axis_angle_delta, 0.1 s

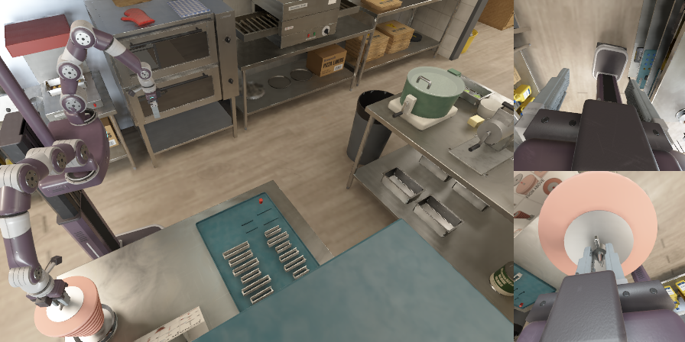R -52 -646 322, -2 2 -100, -97 24 2, 22. L 396 187 422, 0 0 -100, 0 -100 0, 94. Base. Camera 456 -1217 1398, 22 63 -75, 94 -34 0

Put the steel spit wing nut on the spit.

right position: 0.1 0.1 -0.5; rotation: 0.02 0.01 -1.00 2.8; gripper: 0.0
left position: 0.0 -0.1 0.0; rotation: 0.14 0.99 0.04 0.1
